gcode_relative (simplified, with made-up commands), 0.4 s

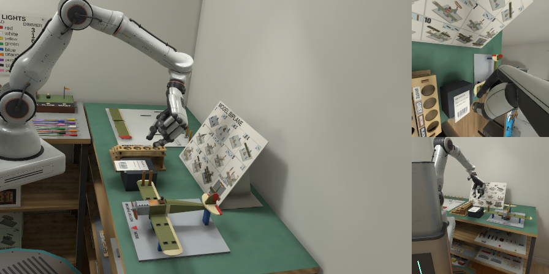R 414 -304 177, -60 28 -75, -3 -94 -34, 4, tips 22 48 177, 23 85 179, 9 62 105, -14 57 94, -30 56 85. Base. Camera -599 -1291 793, 74 56 -38, 64 -75 16

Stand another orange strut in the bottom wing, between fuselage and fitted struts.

G91 G1 X50.8 Y37.2 Z0.0 A9.1 B-3.6 C12.4 S4.3
